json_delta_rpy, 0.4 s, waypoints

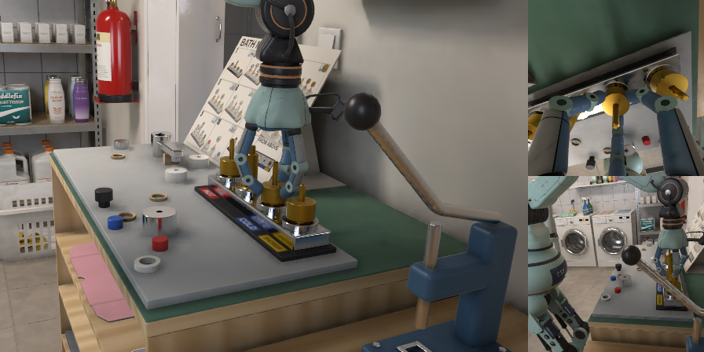R 600 -180 77, 0 0 -100, -74 -67 0, 33, tips 0 -25 145, 22 11 146, -19 15 145. Base. Camera 239 -889 325, 42 86 -28, 91 -42 5

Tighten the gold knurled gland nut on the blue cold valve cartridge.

{"arm": {"position": {"x": 0.4, "y": -0.1, "z": 1.7}, "rotation": {"roll": 0.0, "pitch": -0.1, "yaw": -1.3}, "grip": 0.26, "thumb": {"thumb_x": 0.0, "thumb_y": -3.0, "thumb_z": 0.3}, "index": {"index_x": 2.0, "index_y": 1.0, "index_z": 0.0}, "middle": {"middle_x": -1.0, "middle_y": 1.0, "middle_z": 0.0}}, "base": {"forward": -0.5, "left": -0.1, "turn_left": 0.0}}
